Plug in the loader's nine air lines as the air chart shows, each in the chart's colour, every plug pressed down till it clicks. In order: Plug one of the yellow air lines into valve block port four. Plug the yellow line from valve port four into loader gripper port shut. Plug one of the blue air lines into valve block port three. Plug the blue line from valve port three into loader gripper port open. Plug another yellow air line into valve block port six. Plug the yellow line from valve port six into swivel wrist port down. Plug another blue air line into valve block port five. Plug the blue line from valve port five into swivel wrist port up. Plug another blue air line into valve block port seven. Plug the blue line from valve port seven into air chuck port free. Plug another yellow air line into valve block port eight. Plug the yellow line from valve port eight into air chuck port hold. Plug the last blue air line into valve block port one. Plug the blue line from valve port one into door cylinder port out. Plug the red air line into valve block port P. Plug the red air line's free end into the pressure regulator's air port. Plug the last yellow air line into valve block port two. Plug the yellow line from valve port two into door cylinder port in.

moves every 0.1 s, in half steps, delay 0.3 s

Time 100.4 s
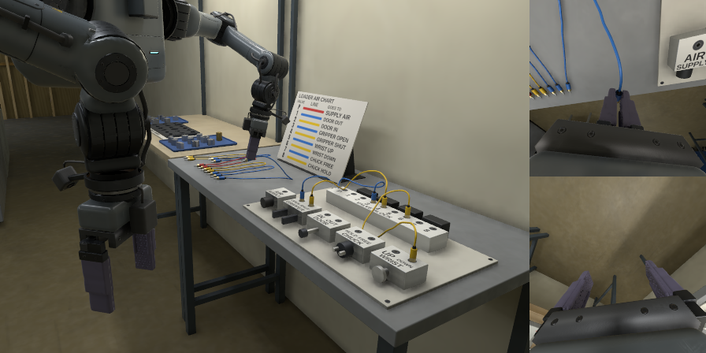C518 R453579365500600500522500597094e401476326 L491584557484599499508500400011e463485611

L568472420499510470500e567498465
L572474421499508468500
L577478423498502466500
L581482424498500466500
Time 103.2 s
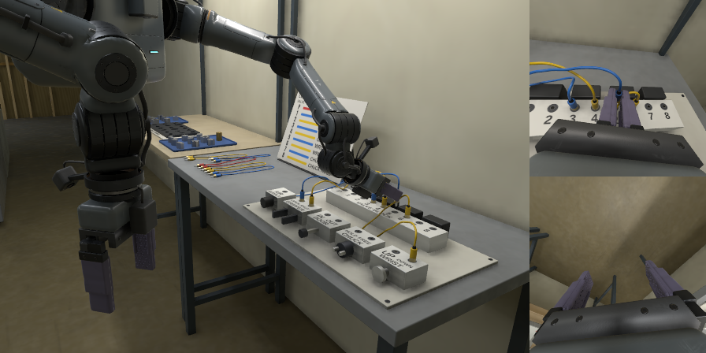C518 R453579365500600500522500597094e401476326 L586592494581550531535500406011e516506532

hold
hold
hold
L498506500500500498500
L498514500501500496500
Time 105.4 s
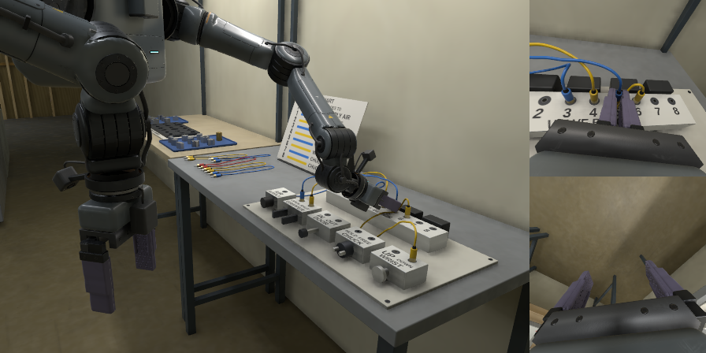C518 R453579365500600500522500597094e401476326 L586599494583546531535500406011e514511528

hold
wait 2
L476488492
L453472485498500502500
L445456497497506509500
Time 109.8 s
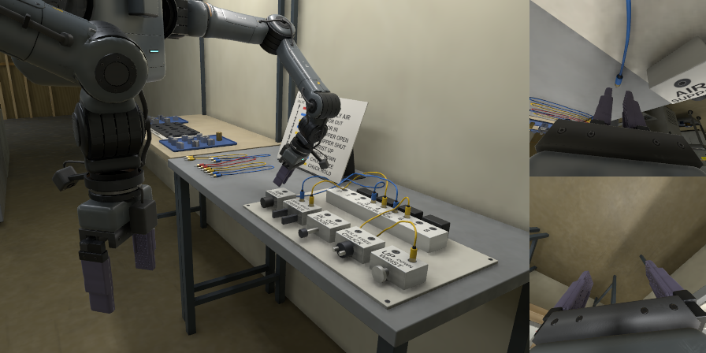C518 R453579365500600500522500597094e401476326 L511604555457587525449500414022e507490574

L500536500e489532508
L500522500e494522503
hold
hold
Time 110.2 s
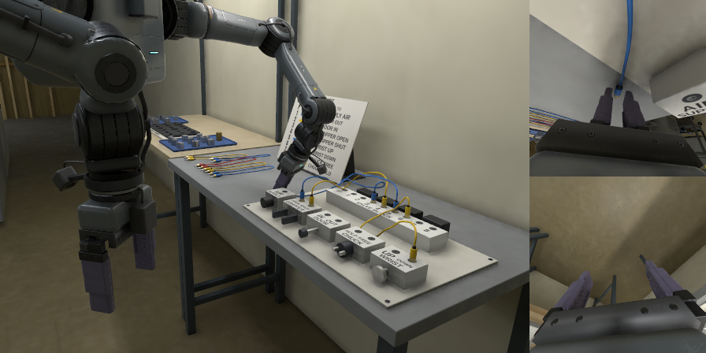C518 R453579365500600500522500597094e401476326 L511612555462590523449500414022e506495575

L502502500500500500478
hold
hold
hold
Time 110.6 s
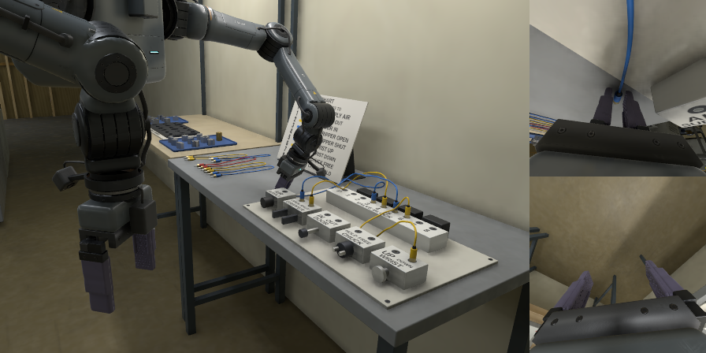C518 R453579365500600500522500597094e401476326 L511614555462590522449500414022e505496575

hold
hold
hold
hold
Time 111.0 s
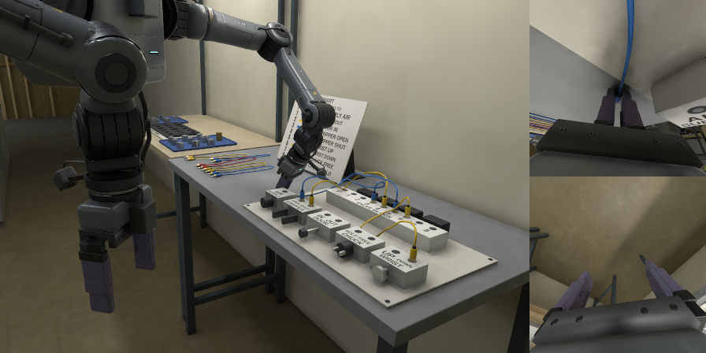C518 R453579365500600500522500597094e401476326 L511614555462590522449500414011e505496575

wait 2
L508474497497502494500
L515442493494502489500
L521420493491500485500
L525414490490500486500
L530412485489502484500
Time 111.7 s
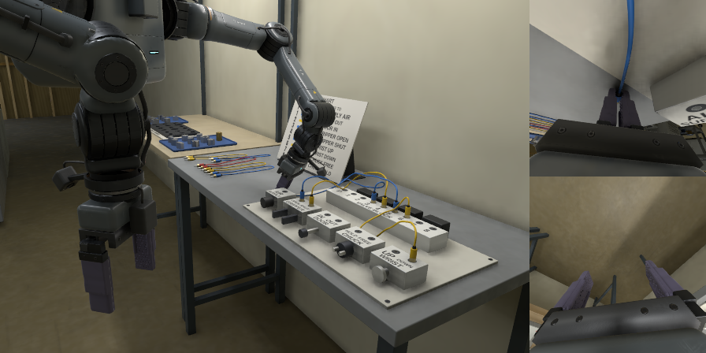C518 R453579365500600500522500597094e400476326 L512610554465591521448500415011e503492580

L539414479487504480500
L546424472484502474500
L553436465481502471500
L558452460481502469500e472482525
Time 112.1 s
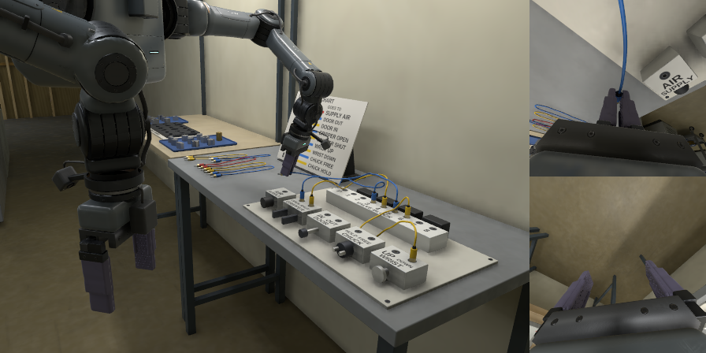C518 R453579365500600500522500597094e400477326 L518591552478596514447500415011e495482590

L560464458479502469500
L562468455479502469500
L559470454479502469500
L564472443479502469500
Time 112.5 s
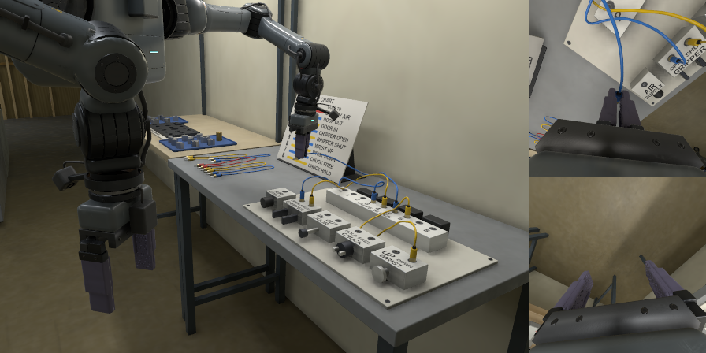C518 R453579365500600500522500597094e401476326 L530578544500600501446500416011e488478596

L564476433479500469500
L566482418481498471500
L562490409481496473500e536500470
L557494402484494474500e546502460
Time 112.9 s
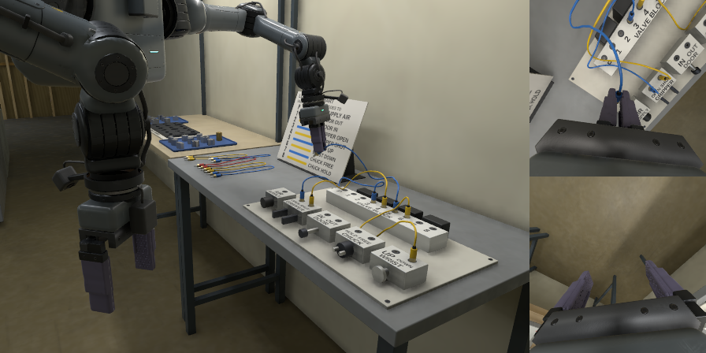C518 R453579365500600500522500597094e401476326 L544572533523596485445500416011e487479598

L551496401486492476500
L544498398487492480500
L536500397489490482500
L529502394491488483500
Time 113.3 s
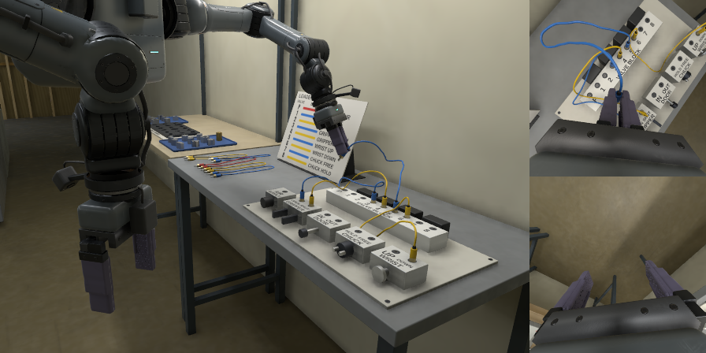C518 R453579365500600500522500597094e401476326 L558569513542587475448500415011e496480589

L523504393491486485500e555516416
L519504394491486485500e550516411
L515504394493486483500e543524404
L511506395493484481500e536532399
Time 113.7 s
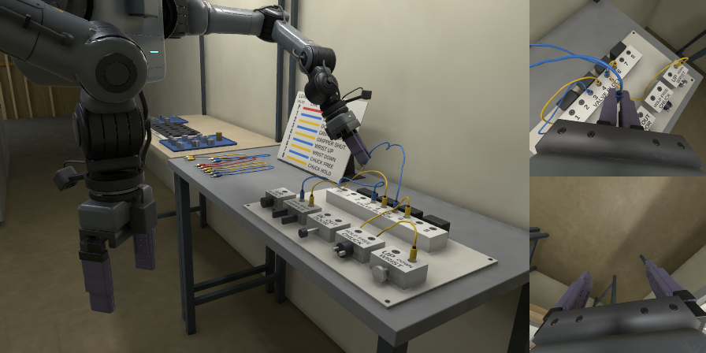C518 R453579365500600500522500597094e401476326 L565569490555579472455500411011e508484573

L507508393493482479500e531536394
L505508396493482479500
L504512398494482479500
L502530413495484481500
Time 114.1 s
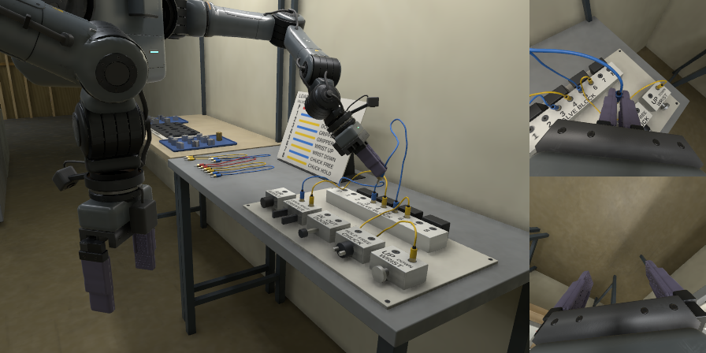C518 R453579365500600500522500597094e401476326 L569571467568569476466500406011e517490551

L501548429495486483500
L500564451498490486500
L499570468498494490500
L499566482499498494500
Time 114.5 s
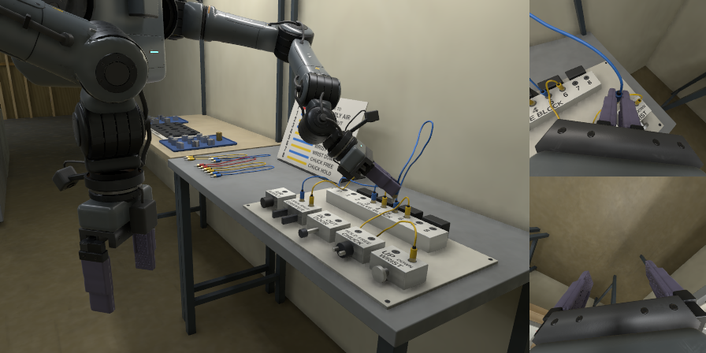C518 R453579365500600500522500597094e401476326 L570575446580557482479500402011e517501528

L500556488499498496500
L501532496
L500512500
hold
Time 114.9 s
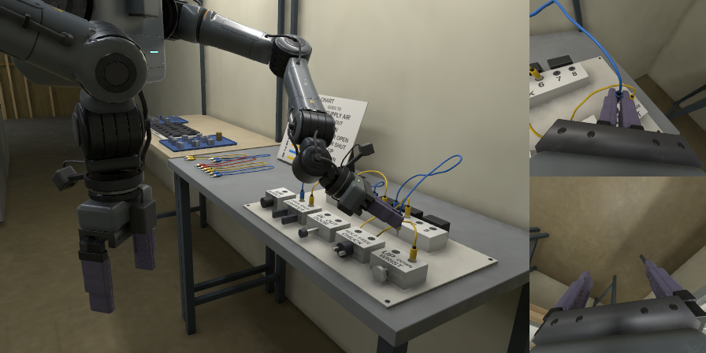C518 R453579365500600500522500597094e401476326 L570589439585551486483500401011e514508516

hold
hold
hold
hold
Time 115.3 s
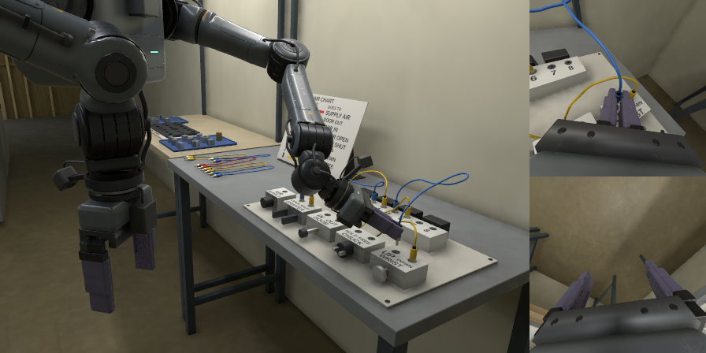C518 R453579365500600500522500597094e401476326 L570592439585551486484500401011e514509516

hold
hold
hold
L500506498
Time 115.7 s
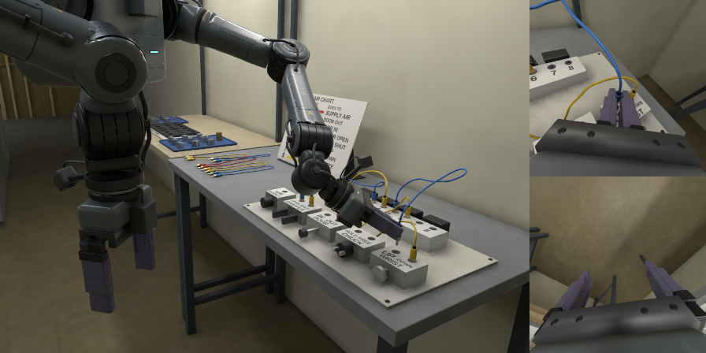C518 R453579365500600500522500597094e401476326 L570592439585551486484500401011e514509516

L498514498502500498500
L498516498
L500514500500500500500
L500514500
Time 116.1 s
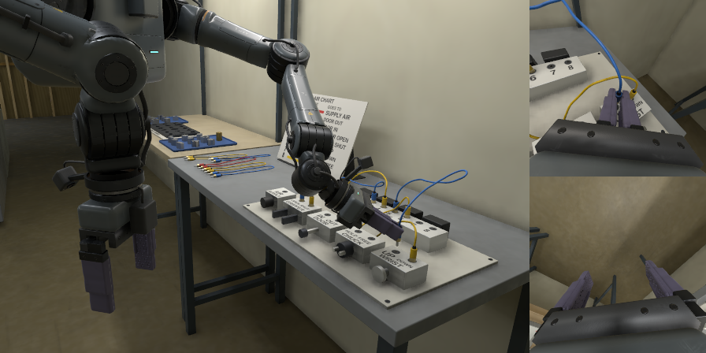C518 R453579365500600500522500597094e401476326 L570594438585550486484500401011e513509515

L498516500
L496520501500500502500
L496522501
L494526501501502504500
